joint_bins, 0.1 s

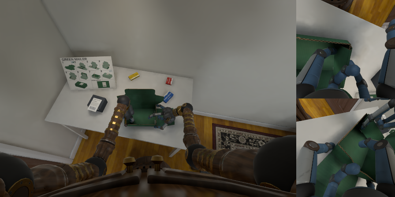R joints -26 6 41 57 44 -81 -30, 503 -85 37, -1 76 -64, 100 1 0, 166, tips 0 -58 180, 67 0 179, -1 127 169, 26 0 114. L joints -2 2 -13 79 -5 -82 -25, 526 150 56, 0 9 -100, -76 65 5, 101, tips 0 146 157, 44 -9 185, 0 26 113, -22 0 179. Torso joints 714. Base. Camera 101 -4 1140, 48 -3 -88, -6 -100 0

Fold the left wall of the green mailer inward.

128 128 128 128 128 128 128 187 128 131 127 128 128 128 128 127 128 128 128 128 128 128 128 128 128 128 128 132 128 128 128 129 130 128 128 128 128 128 128 128 128 128 128 128
